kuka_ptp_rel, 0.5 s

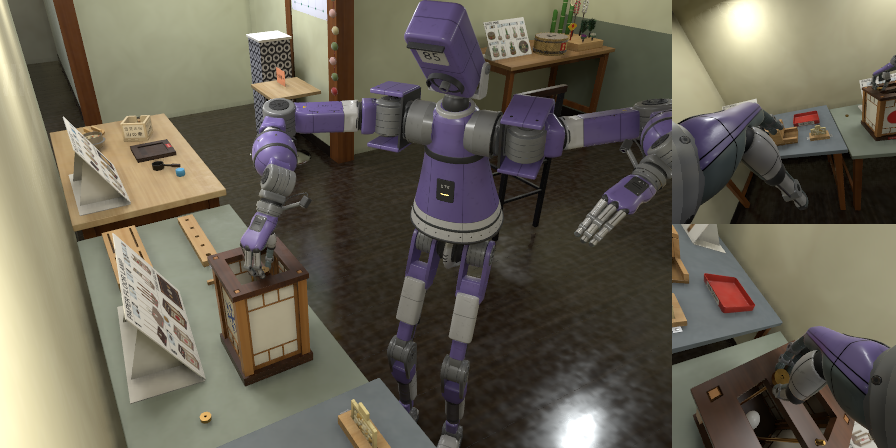R joints 106 61 -105 101 61 -54 54, 537 -284 310, -1 0 -100, 100 -4 -1, 19, tips 14 29 124, 25 64 126, 6 63 125, -10 42 56. L joints 86 124 -67 119 139 -50 -23, 288 400 490, 17 -38 -91, -95 20 -26, 96, tips 15 12 123, 21 -106 124, 4 -106 125, -13 -107 122. Torso joints 521. Base. Camera 1410 439 1095, -74 -44 -51, -50 87 -2

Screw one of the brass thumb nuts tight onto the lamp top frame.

R: PTP_REL {A1 -1.60, A2 -13.49, A3 1.97, A4 -5.72, A5 -3.73, A6 -32.55, A7 47.02}
R: GRIP(2.9)
R: SET_thumb({thumb_x 1.7, thumb_y 0.4, thumb_z -0.1})
L: PTP_REL {A1 0.05, A2 0.10, A3 0.15, A4 0.11, A5 0.04, A6 -0.02, A7 0.08}
